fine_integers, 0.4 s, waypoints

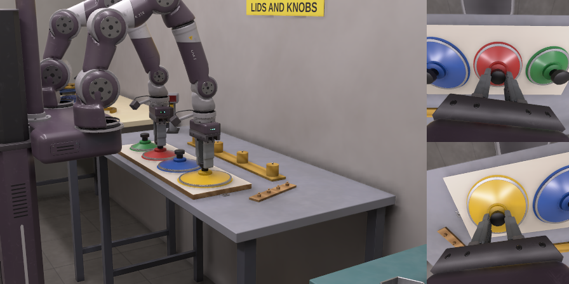R 353 -247 68, 1 0 -100, 3 100 0, 31. L 366 65 68, 0 0 -100, 21 98 0, 31. Base. Camera -468 -1598 512, 52 82 -24, 85 -53 -1
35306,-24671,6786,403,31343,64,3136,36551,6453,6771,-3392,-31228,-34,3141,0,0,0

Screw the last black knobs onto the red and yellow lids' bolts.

35191,-24704,6241,13751,28222,39,2348,36558,6470,6224,-16355,-26776,3,2353,15,2,0
